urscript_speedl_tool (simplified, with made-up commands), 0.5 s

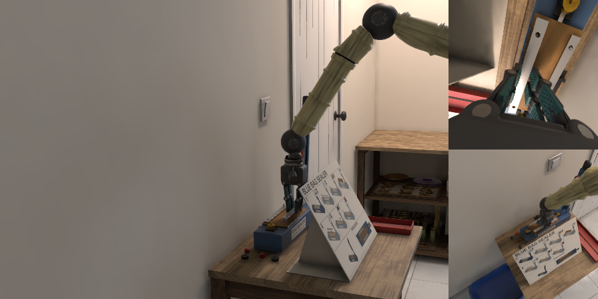R 226 578 1854, 0 100 0, -89 0 45, 17. Base. Camera 691, -1 19 98, 100 3 0

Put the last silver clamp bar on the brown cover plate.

speedl(in_tool([-0.001, 0.000, 0.025, 0.00, 0.00, 0.00]), a=5)
rq_move(228)
set_base([0.000, 0.000, 0.000])
